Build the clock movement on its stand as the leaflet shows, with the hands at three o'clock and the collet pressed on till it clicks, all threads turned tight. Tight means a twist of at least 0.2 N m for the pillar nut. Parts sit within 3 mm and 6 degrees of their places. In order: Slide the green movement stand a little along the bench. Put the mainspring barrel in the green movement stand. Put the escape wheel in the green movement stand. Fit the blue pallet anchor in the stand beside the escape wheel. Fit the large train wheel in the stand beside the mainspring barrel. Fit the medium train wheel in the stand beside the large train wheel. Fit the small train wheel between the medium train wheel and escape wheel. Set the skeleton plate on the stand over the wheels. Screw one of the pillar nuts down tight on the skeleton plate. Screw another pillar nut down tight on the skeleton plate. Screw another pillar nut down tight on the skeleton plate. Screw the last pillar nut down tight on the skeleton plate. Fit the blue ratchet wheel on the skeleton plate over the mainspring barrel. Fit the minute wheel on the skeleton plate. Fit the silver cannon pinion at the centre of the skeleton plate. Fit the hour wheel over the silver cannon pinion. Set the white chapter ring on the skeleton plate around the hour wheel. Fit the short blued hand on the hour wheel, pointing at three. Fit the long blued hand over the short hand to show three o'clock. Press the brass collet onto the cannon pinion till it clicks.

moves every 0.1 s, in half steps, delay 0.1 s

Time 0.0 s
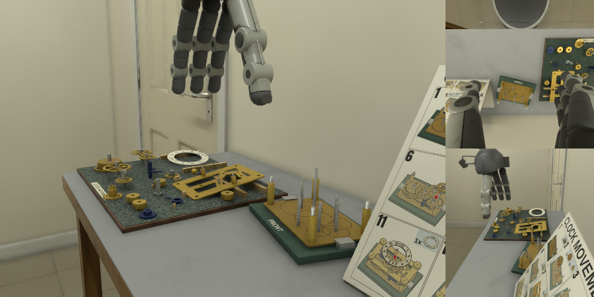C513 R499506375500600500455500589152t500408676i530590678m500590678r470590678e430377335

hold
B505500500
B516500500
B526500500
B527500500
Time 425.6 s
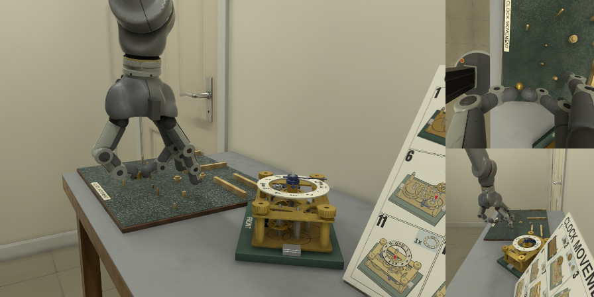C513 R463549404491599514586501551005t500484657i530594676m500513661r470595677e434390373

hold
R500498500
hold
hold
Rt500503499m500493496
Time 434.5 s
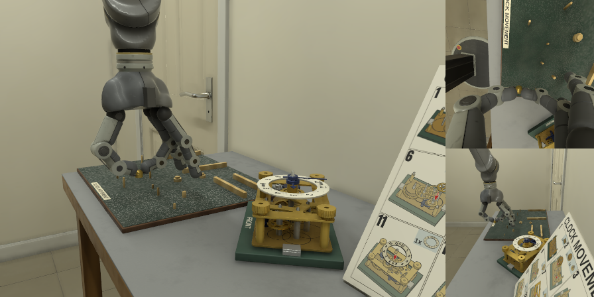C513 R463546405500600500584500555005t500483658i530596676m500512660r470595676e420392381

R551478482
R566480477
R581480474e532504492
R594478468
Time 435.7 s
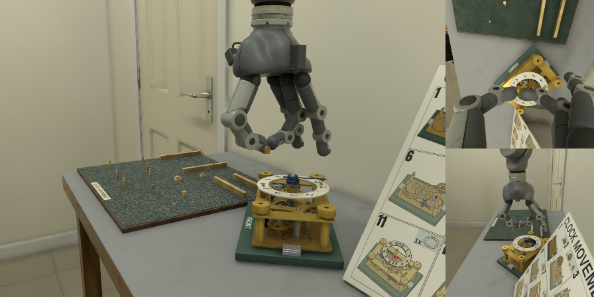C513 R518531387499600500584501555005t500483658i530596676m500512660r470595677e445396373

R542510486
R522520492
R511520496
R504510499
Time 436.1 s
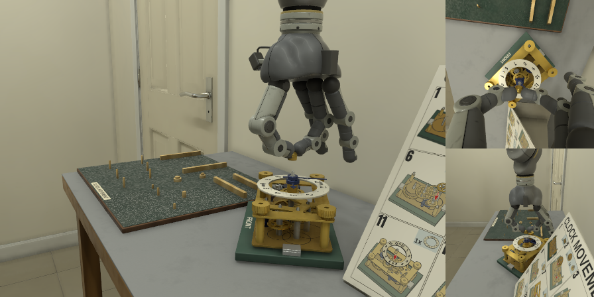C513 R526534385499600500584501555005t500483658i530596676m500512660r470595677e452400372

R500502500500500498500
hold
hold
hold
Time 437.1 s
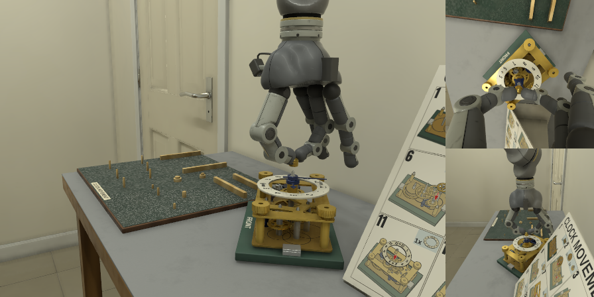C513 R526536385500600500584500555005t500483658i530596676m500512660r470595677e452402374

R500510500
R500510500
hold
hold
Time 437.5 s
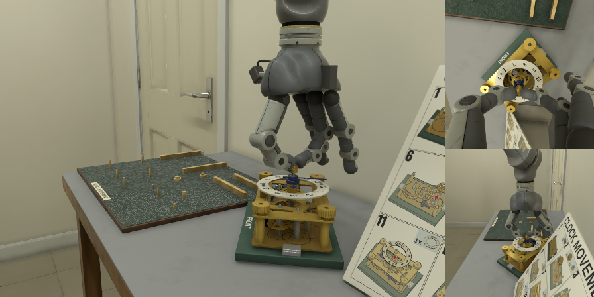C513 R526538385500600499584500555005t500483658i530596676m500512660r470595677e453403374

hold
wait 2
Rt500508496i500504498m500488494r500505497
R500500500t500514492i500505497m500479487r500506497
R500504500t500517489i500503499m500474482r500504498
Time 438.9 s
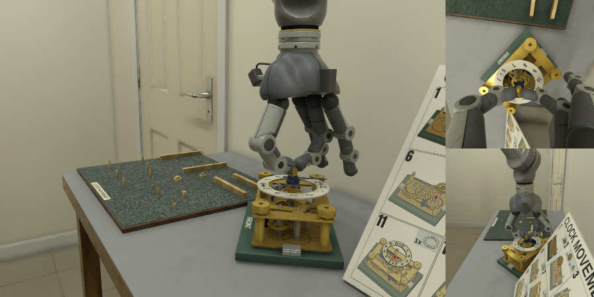C513 R526539385501600499584499554006t500483657i530595676m500512659r470595676e454404375

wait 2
R500522500t500516492i500499501m500477486r500499501
R500514500t500513495m500482491r500498501
R500506500t500511496m500485493
R500500500t500509496i500499500m500487494r500499500
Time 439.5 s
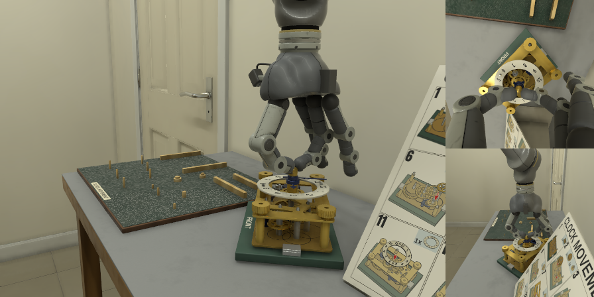C513 R526539385501600499584500554005t500483657i530595677m500512659r470594676e454404374

R500496500t500508497m500489495
R500494500m500490495r500501500
Rt500507496i500501499m500491495
Rt500506496
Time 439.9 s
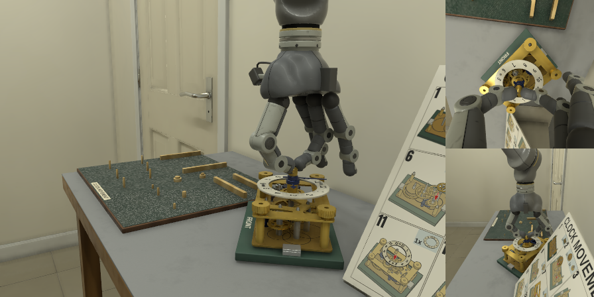C513 R526539385500600499584500555005t500483659i530593677m500512661r470594677e453403374

Rm500492495
hold
hold
R500500500t500505496
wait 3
Rt500503498m500496497
Rt500501500m500499500
Rt500499500m500501500
Rt500497500m500503500
Rt500495500m500504500
Ri500504498m500506500r500504498
Rt500499500i500517491r500517491
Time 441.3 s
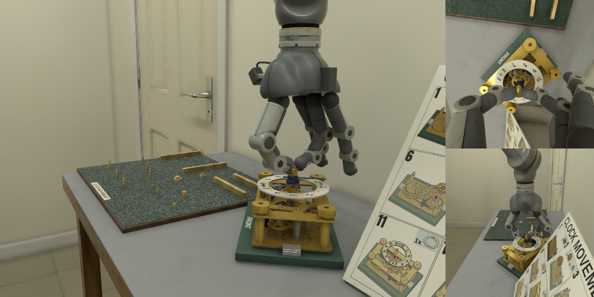C513 R526539385501600499584500555010t500481659i530594676m500514661r470594677e453403374

Rt500501499i500520489m500502499r500520488
R500496500i500516490r500520487
R500486500i500513491r500514490
R500470500i500510492r500510492
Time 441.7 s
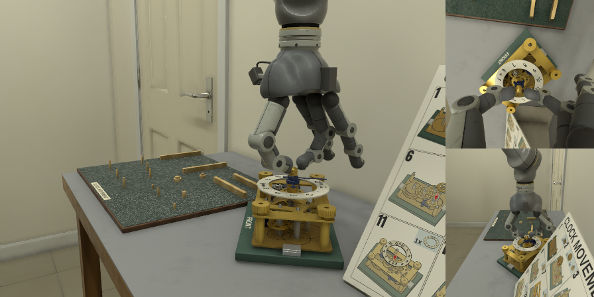C513 R526539385501600499584500555014t500480658i530613666m500517660r470614666e453403374

R500452500i500508494
R498434500i500505496r500502498
R498420500r500504496
R498418498
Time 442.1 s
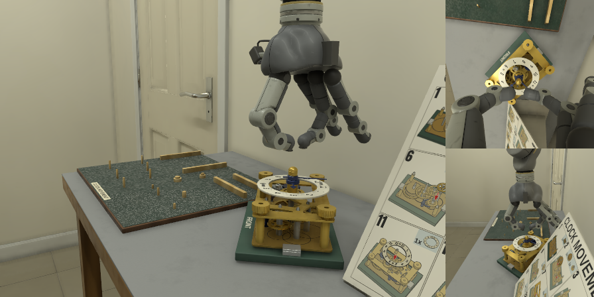C513 R526528385501600499584500555014t500480658i530624658m500517660r470621660e449398371

R498424498
R500440500r500503497
R500458500
R500478500
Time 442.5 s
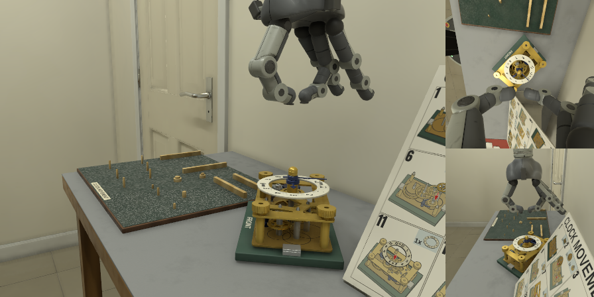C513 R526512384501600499584499555014t500480658i530625657m500517660r470621660e443391367

R500492500r500503497
hold
hold
Rt500493500m500507500r500503497
Rt500485501m500515500
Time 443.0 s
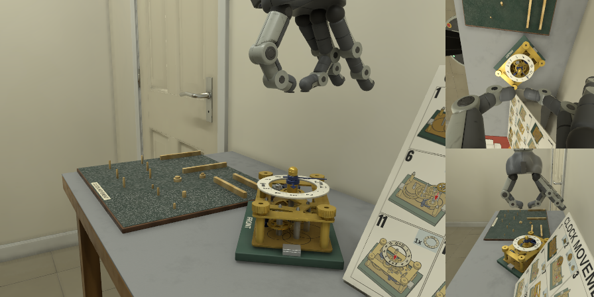C513 R526509384501600499584500555014t500480658i530625657m500517660r470619662e442390366

Rt500481505m500519505r500503497
Rr500503497
Rt500491504m500508504r500503497
hold
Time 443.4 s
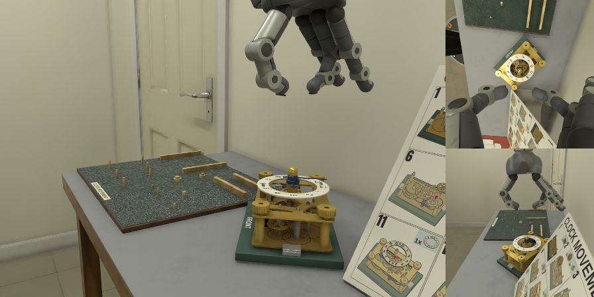C513 R526509384501600499584500555048t500464661i530625657m500535664r470617664e442390366

Rr500505496
hold
hold
Rr500505496
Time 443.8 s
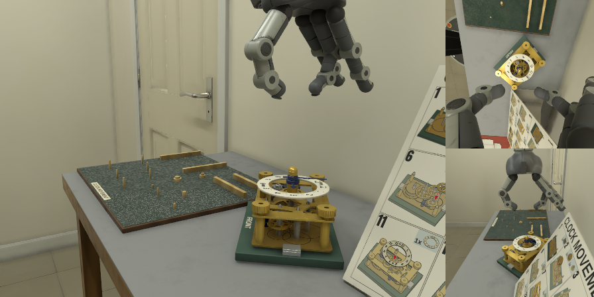C513 R526509384501600499584500555054t500460664i530625657m500538665r470619662e442390366

Rr500505496
hold
hold
hold
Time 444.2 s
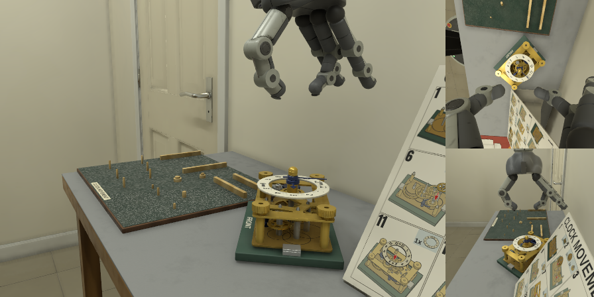C513 R526509384501600499584500555054t500460664i530625657m500538665r470623658e442390366

Rr500502498
hold
hold
Rr500503497
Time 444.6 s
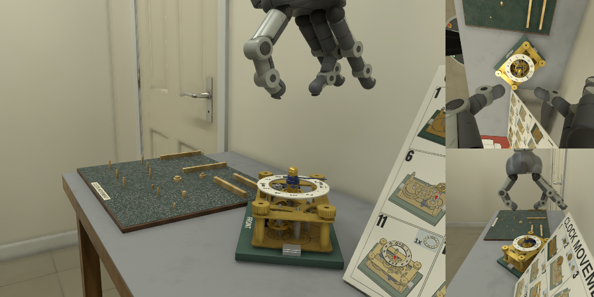C513 R526509384501600499584500555054t500460663i530625657m500538665r470623659e442390366

hold
hold
hold
hold
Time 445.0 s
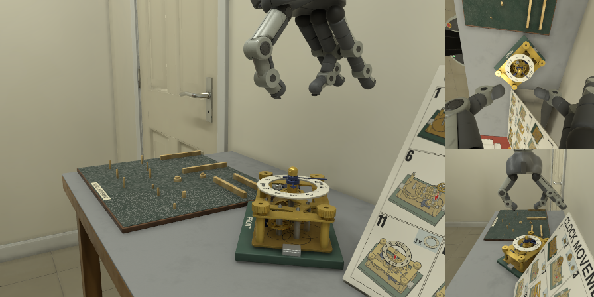C513 R526509384501600499584500555054t500460663i530625657m500538665r470623659e442390366

done
